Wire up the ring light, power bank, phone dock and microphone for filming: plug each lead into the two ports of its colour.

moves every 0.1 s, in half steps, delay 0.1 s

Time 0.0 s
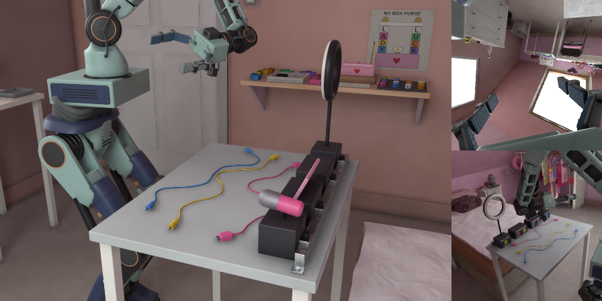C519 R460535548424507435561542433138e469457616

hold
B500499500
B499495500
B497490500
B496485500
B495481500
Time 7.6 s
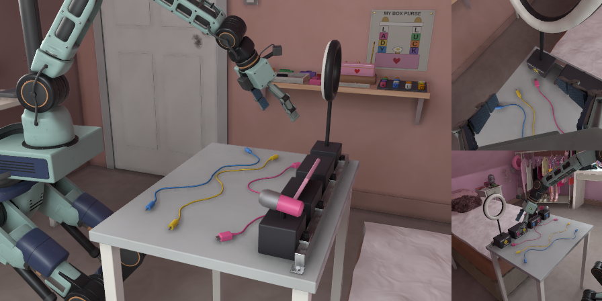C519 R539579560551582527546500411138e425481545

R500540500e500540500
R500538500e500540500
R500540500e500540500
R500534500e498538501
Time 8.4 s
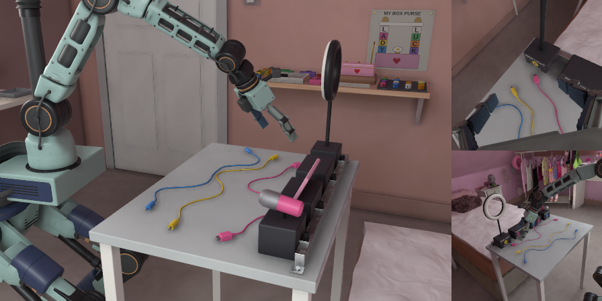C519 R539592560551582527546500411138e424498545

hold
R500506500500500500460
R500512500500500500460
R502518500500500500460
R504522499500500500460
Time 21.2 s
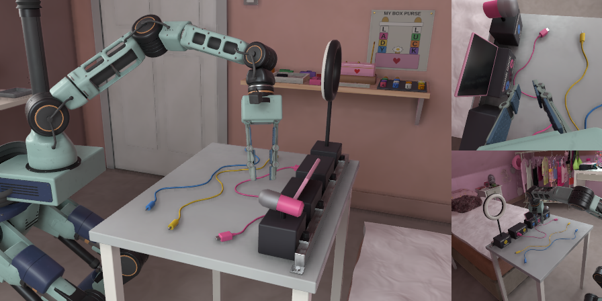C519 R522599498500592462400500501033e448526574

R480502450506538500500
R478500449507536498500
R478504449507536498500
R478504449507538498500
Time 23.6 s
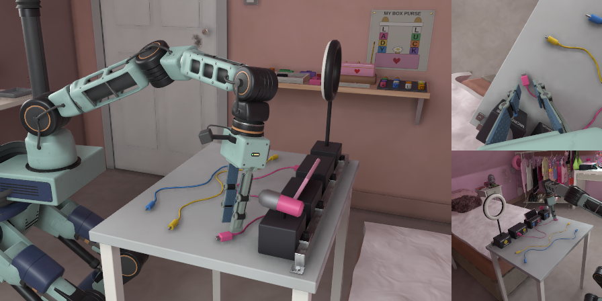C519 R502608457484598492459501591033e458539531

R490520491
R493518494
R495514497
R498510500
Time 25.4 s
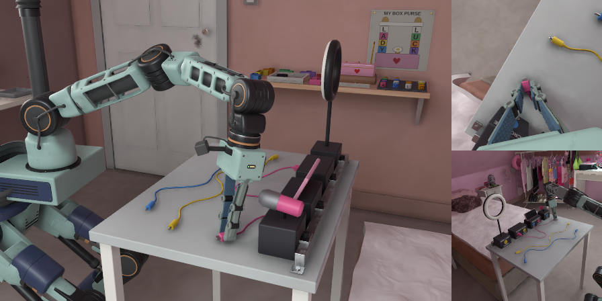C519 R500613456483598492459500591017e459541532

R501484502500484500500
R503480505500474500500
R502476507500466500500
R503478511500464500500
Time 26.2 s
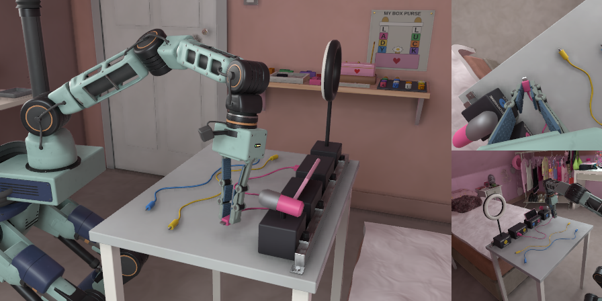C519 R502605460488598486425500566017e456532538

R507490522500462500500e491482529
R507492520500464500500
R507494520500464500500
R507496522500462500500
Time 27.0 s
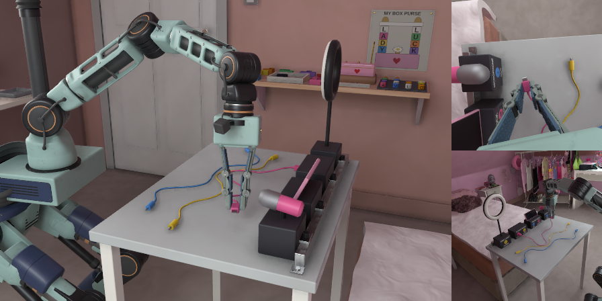C519 R506602469498598482401501514017e451523548

R507500520500462500500
R509500523500462500500
R509500523500464500500
R507500522500464500500e487484509
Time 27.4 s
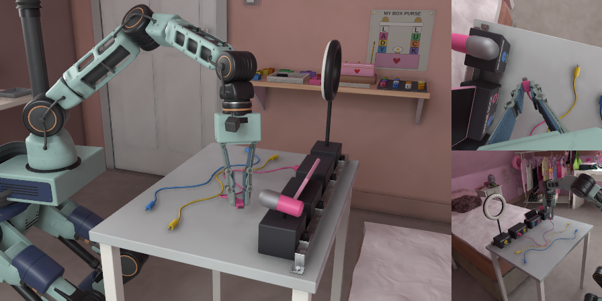C519 R507602474503598482401500485017e447518551

R507502520500462500500e488486507
R509502521500462500500
R509502521502464500500
R511502521502462500500
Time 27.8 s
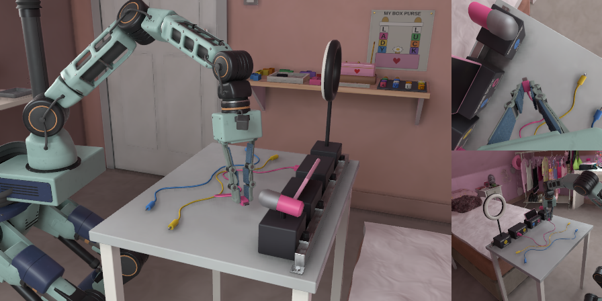C519 R509603478508598483409500458017e444514552

R512504519500462500500
R512504519500462500500
R510506517500464500500
R513508514500464500500
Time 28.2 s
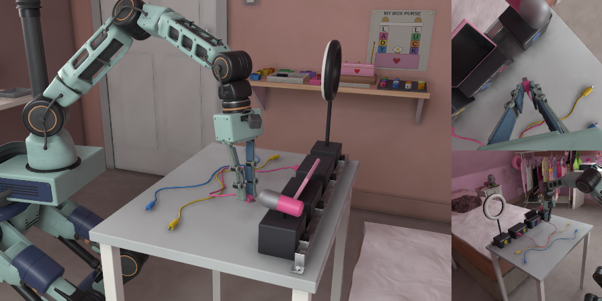C519 R512603483512598487425500434017e441512551

R515510512500462498500
R518510509500462498500
R517510504500464500500
R518508501500468500500
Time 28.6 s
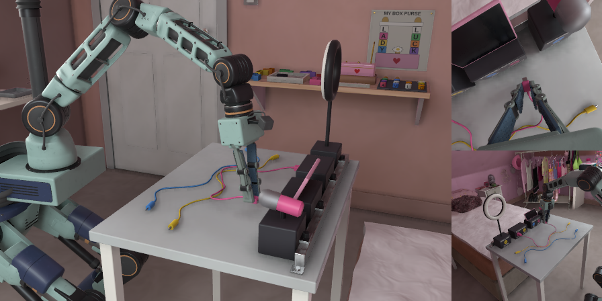C519 R515605485516598490447500415017e440511548

R515506498500474500500e509508488
R511502497500484500500
R509500498500492500500
R505500497
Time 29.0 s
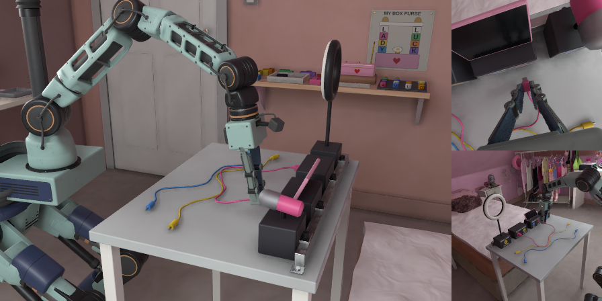C519 R518607485517598493461500408017e442512545

hold
R500500500
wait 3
R503500497
R508500494
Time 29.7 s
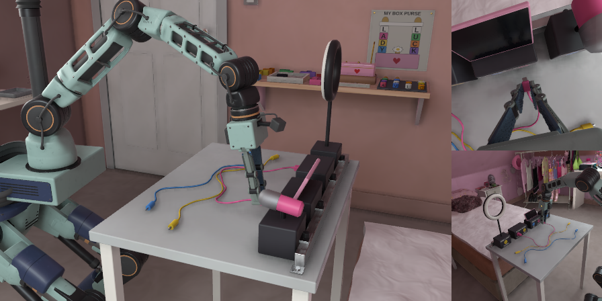C519 R519606484517598493462500408017e442513544

R511500490
R513498489502498500500
R513498489
R515498491
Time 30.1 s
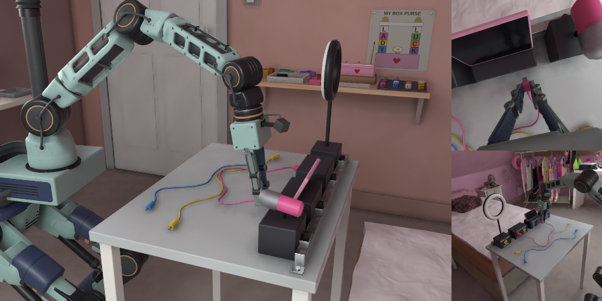C519 R521606482517598494462500407017e444515542

R514498493
R510500494
R507502496
R507500498
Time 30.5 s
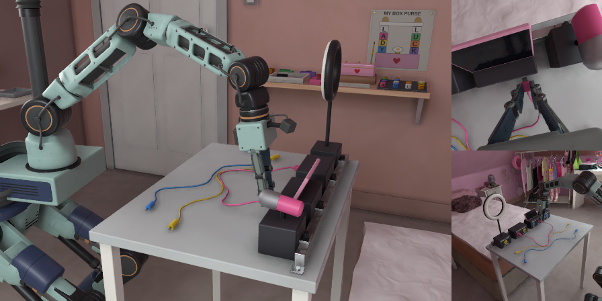C519 R523606481516598494463501407017e446517540

R507498498
R507498498
R512500495
R516500494
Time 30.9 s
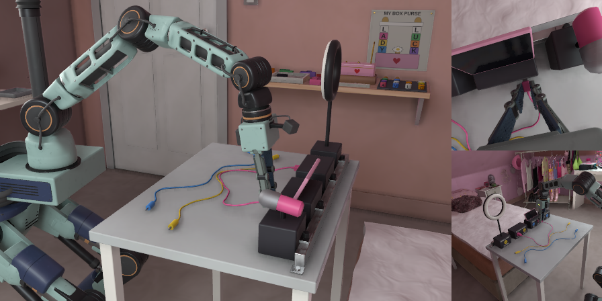C519 R524606480516599495463501407017e447518539

R518498492
R523498491
R527498490
R530498489
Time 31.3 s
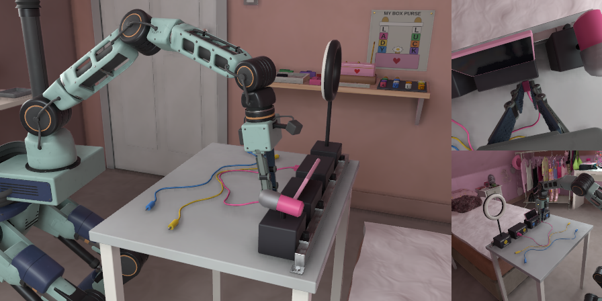C519 R525606480514599496463501407017e448521538

R530500487
R530500487
hold
hold
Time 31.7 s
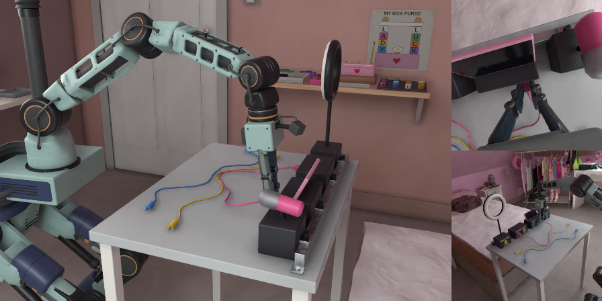C519 R526606480512599496463501407017e450522536

R532498487
R534496486
hold
hold
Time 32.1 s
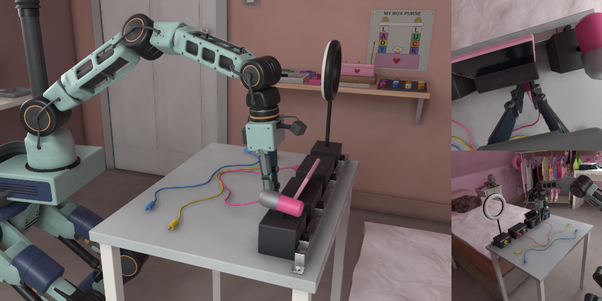C519 R526606480511599496463501407017e450523536

R536496486
hold
hold
R537498485494500482500
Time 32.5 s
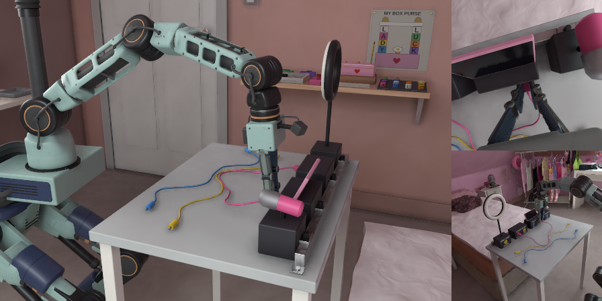C519 R526606480511599496463501407017e450523536

R537498485493500480500
R537498485493500480500
R536498486492500482500
R537498485492500483500
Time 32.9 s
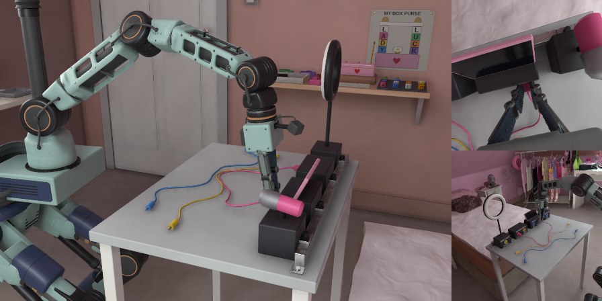C519 R526606480515599495462501407017e449521537

R537498485492500483500
hold
hold
R525496490497498495500
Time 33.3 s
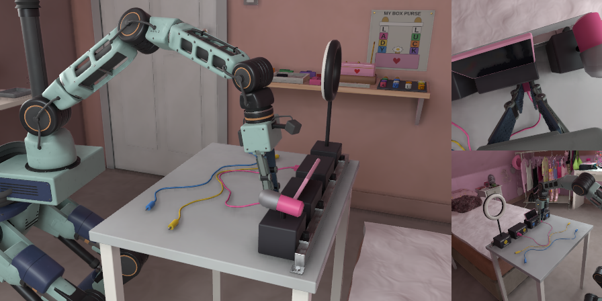C519 R526606480517598494462501407017e448520538

R514494495500498500500
R504496499500498500500
R498496501
R496496501
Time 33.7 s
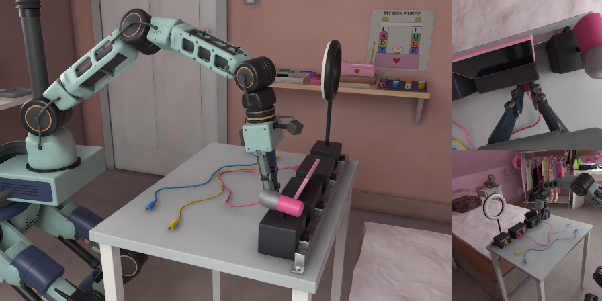C519 R526606480516599495462501407017e448520538

hold
hold
R498496501500500502516
hold
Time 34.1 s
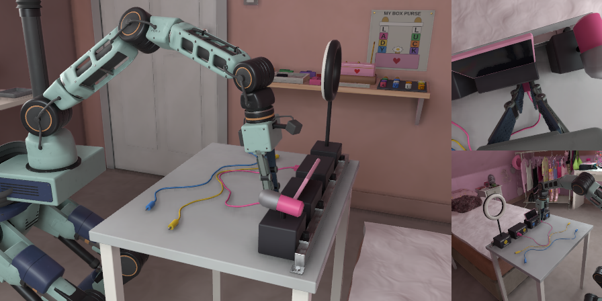C519 R526606480517598495463501407017e447519538

R498498501500500500500
hold
hold
hold
R493490504
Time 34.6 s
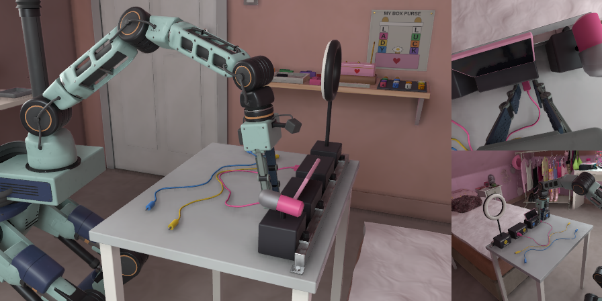C519 R526606480516599494463501407033e447519538

R483478510
R478466530499494498500
R477462552497486495500e459452541
R487468577498478491500e453450548
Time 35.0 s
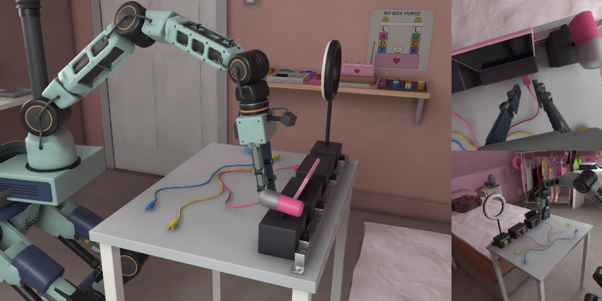C519 R523602483517598494464501407033e444514541

R498482590497472489500e452454544
R508494601497468487500e453462538
R512500600499466487500
R514504600499466487500
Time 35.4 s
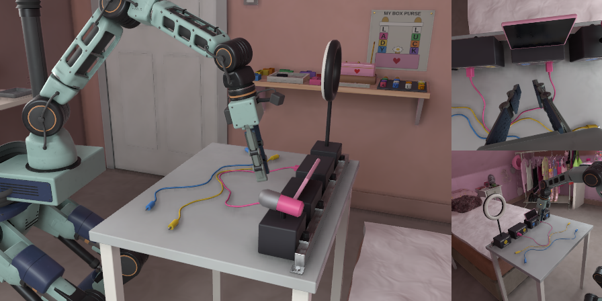C519 R522597502526596496484501401033e433504551

R514504598499468487495
R516504601501466488500
R516502599503466486500
R516502599503468486500
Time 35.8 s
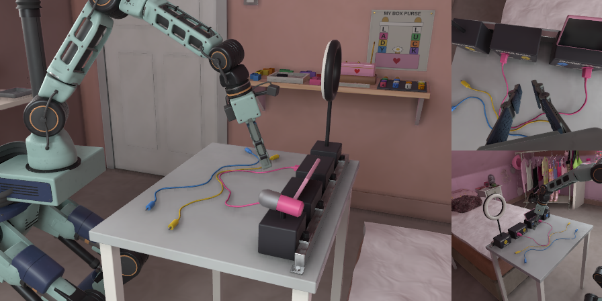C519 R525598524536593503509500400028e426499554

R516504599503468486500
R517504597505466487500
R515506595505466487500e501500502
R517510595505468487500
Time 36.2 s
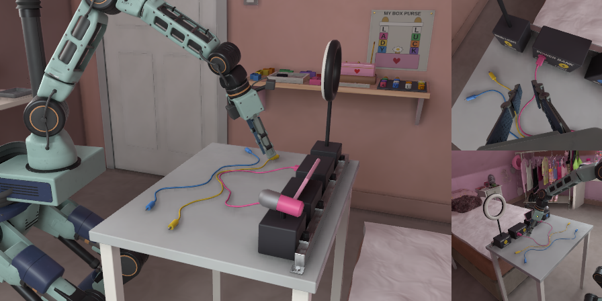C519 R529599545543589515534500406028e423497555

R516516593507468489500
R513520578509466490500
R513522563509468488500
R509520546509472490500
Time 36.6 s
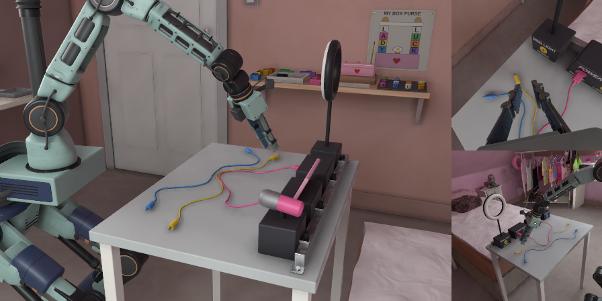C519 R533602565544585530556500417028e426499554

R507516531506478491500
R504510516505486495500
R500506506502494499500
hold
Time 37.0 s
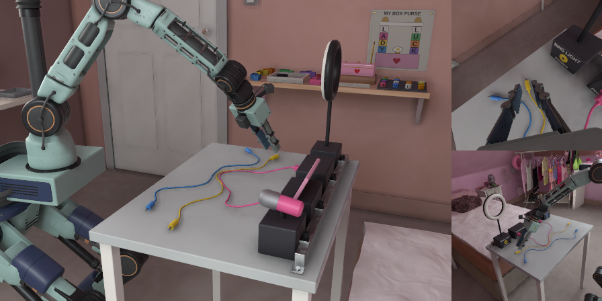C519 R534605572543580541569500427028e430502550

R500500500
hold
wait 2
R502506500
R503512503
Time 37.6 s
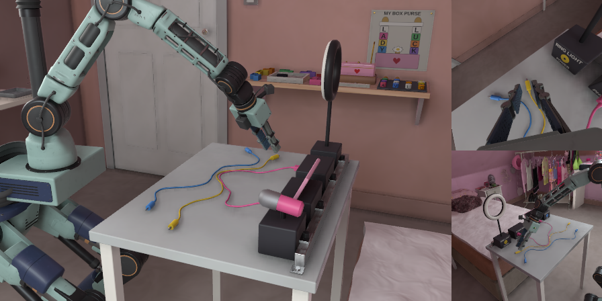C519 R534606572543580541569500428028e430502550

R505520503
R505524503500500498500
R505524503
R503518503
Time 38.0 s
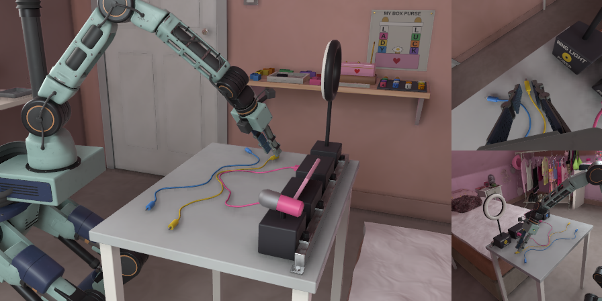C519 R535610573544580542569500428028e432504550

R503512503
R502506500
hold
hold
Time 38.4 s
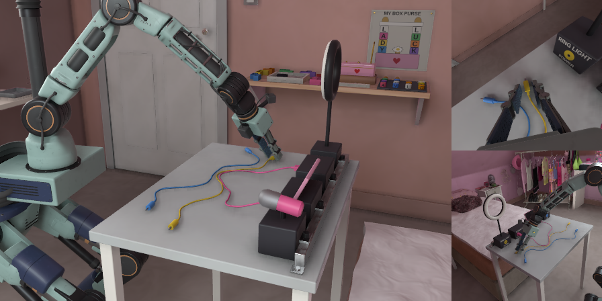C519 R536612573544580542569500428028e434505549

R500500500500500500472
hold
hold
hold
hold
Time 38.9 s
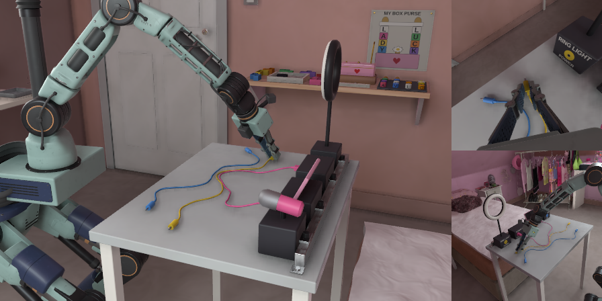C519 R536612573544580542569500428013e434505549

hold
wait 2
R500496500
R500492500
R500486500500508500500
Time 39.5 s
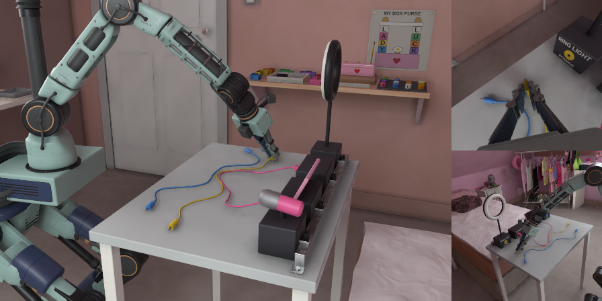C519 R536612573544580542569500428012e434505549

R502482500500516500500
R502478500500526500500
R504476499500532502500
R504476499500536502500
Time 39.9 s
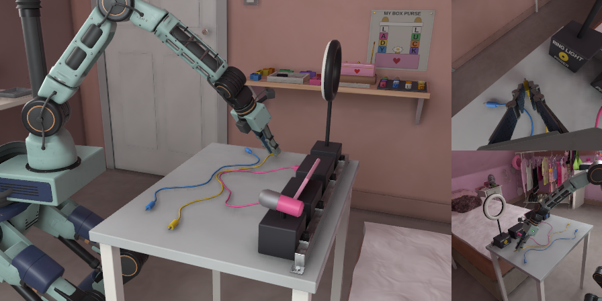C519 R536608573548579537561500420012e430502552

R508476500500538500500
R511480499500538500500
R516484496500538500500e484500562
R518490494498538500500e491510568
